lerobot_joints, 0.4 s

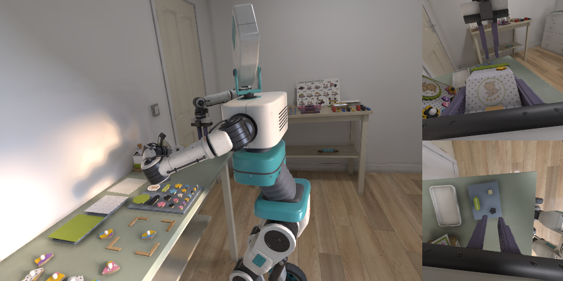R joints 105 51 -102 102 -80 86 -36, 463 -248 936, 0 2 -100, -100 9 0, 26. L joints 68 25 -77 74 -43 55 -78, 496 -89 943, -16 -92 -35, -98 17 0, 81. Torso joints 330. Base. Camera -250 949 1377, 46 -84 -29, -89 -45 -12
{"right_j1.pos": 105.1, "right_j2.pos": 51.1, "right_j3.pos": -102.4, "right_j4.pos": 102.0, "right_j5.pos": -80.0, "right_j6.pos": 86.4, "right_j7.pos": -35.5, "right_grip.pos": 20, "left_j1.pos": 68.2, "left_j2.pos": 25.2, "left_j3.pos": -76.8, "left_j4.pos": 74.1, "left_j5.pos": -43.4, "left_j6.pos": 54.8, "left_j7.pos": -77.5, "left_grip.pos": 63, "t1.pos": 329.6, "forward.pos": 0.0, "left.pos": 0.0, "turn_left.pos": 0.0}

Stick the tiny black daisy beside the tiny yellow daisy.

{"right_j1.pos": 103.8, "right_j2.pos": 51.3, "right_j3.pos": -103.4, "right_j4.pos": 102.1, "right_j5.pos": -82.0, "right_j6.pos": 85.7, "right_j7.pos": -35.8, "right_grip.pos": 20, "left_j1.pos": 68.2, "left_j2.pos": 25.1, "left_j3.pos": -76.8, "left_j4.pos": 74.0, "left_j5.pos": -43.4, "left_j6.pos": 54.8, "left_j7.pos": -77.5, "left_grip.pos": 60, "t1.pos": 329.6, "forward.pos": 0.0, "left.pos": 0.0, "turn_left.pos": 0.0}
